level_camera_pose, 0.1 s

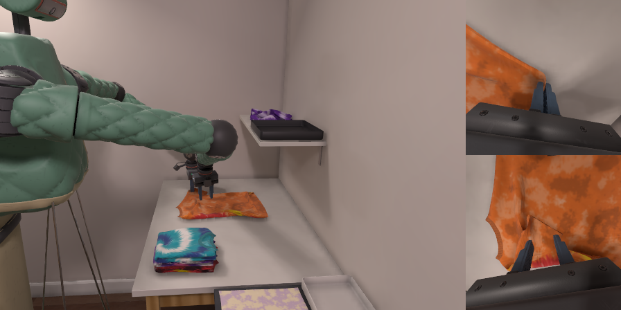R -116 619 1455, 0 99 16, 94 -6 34, 40. L -206 672 1671, 0 100 -1, -22 1 98, 3. Base. Camera 1472, 1 27 96, 100 -2 0
R471655614500599516594494534040 L448668668500600499478501598003 B500500500

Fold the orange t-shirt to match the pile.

R478653608503599515588490546040 L448668668500600500478500598006
